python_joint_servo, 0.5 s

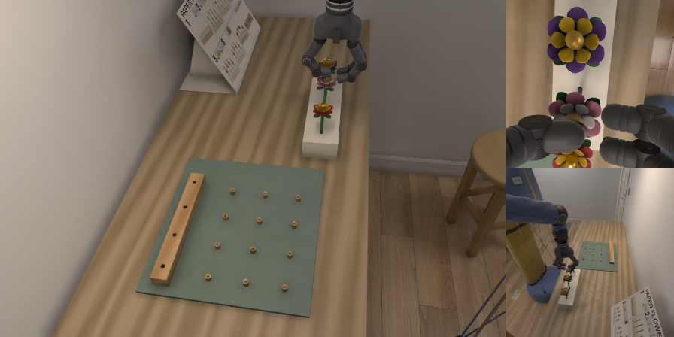R joints 94 56 -115 115 -69 -7 -46, 638 -355 180, 1 1 -100, -97 -23 -1, 12, tips 0 -16 153, 15 19 160, -15 19 161. Torso joints 900. Base. Camera 427 575 817, 31 -63 -71, -92 -38 -6
arm.servo_j([1.643, 0.981, -2.009, 2.010, -1.203, -0.126, -0.802])
arm.gripper.move(0.012)
arm.move_thumb(0.000, -0.016, 0.153)
arm.move_index(0.015, 0.019, 0.160)
arm.move_middle(-0.015, 0.019, 0.161)
torso.move(0.900)
base.move(0.000, 0.000, 0.000)

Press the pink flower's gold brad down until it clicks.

arm.servo_j([1.667, 0.986, -2.009, 2.024, -1.227, -0.103, -0.791])
arm.gripper.move(0.023)
arm.move_thumb(0.000, -0.027, 0.164)
